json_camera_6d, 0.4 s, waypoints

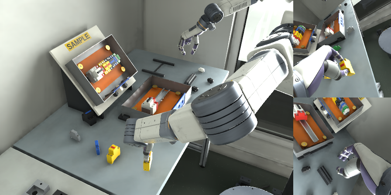R 208 -229 1439, 1 81 59, -100 -3 5, 26, tips 15 26 124, 24 67 125, 7 67 125, -10 40 66, -22 39 59. L 4 197 998, 0 81 59, -16 58 -80, 13, tips 15 -26 124, 16 -65 125, 6 -44 68, -9 -40 60, -21 -40 55. Base. Camera 837, 0 -81 -59
{"right": {"position": [0.208, -0.229, 1.439], "rotation": [-0.053, 0.587, -0.808, -0.999, -0.027, 0.046], "gripper": 0.026, "thumb": [0.015, 0.026, 0.124], "index": [0.024, 0.067, 0.125], "middle": [0.007, 0.067, 0.125], "ring": [-0.010, 0.040, 0.066], "little": [-0.022, 0.039, 0.059]}, "left": {"position": [0.004, 0.197, 0.998], "rotation": [0.987, 0.093, -0.128, -0.158, 0.579, -0.800], "gripper": 0.013, "thumb": [0.015, -0.026, 0.124], "index": [0.016, -0.065, 0.125], "middle": [0.006, -0.044, 0.068], "ring": [-0.009, -0.040, 0.060], "little": [-0.021, -0.040, 0.055]}, "base": [0.000, 0.000, 0.000]}

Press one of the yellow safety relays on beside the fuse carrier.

{"right": {"position": [0.209, -0.229, 1.440], "rotation": [-0.053, 0.587, -0.808, -0.999, -0.027, 0.046], "gripper": 0.026, "thumb": [0.014, 0.026, 0.124], "index": [0.024, 0.067, 0.125], "middle": [0.007, 0.067, 0.125], "ring": [-0.010, 0.040, 0.066], "little": [-0.021, 0.039, 0.059]}, "left": {"position": [0.011, 0.119, 1.051], "rotation": [0.993, -0.070, 0.094, 0.117, 0.585, -0.802], "gripper": 0.000, "thumb": [0.017, -0.045, 0.118], "index": [0.019, -0.046, 0.119], "middle": [0.006, -0.044, 0.065], "ring": [-0.010, -0.041, 0.057], "little": [-0.021, -0.041, 0.052]}, "base": [0.000, 0.000, 0.000]}
